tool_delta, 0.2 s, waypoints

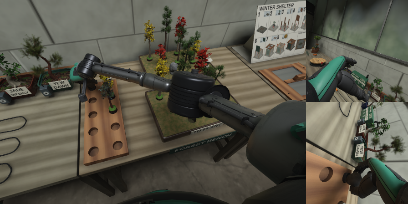R -289 462 493, 8 83 56, -99 0 15, 35, tips 15 16 124, 24 65 125, 6 67 125, -10 40 62, -21 40 56. L -553 124 27, 2 43 90, 90 40 -20, 96, tips 15 12 123, 21 -106 124, 4 -106 125, -13 -107 122, -28 -104 102. Base. Head -17 48. Camera 1382, 1 78 63, 100 -1 0

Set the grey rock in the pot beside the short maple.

R500500500500500500485t501513498i499492498m500494498r500500497l500501498 L500500500 B500500500
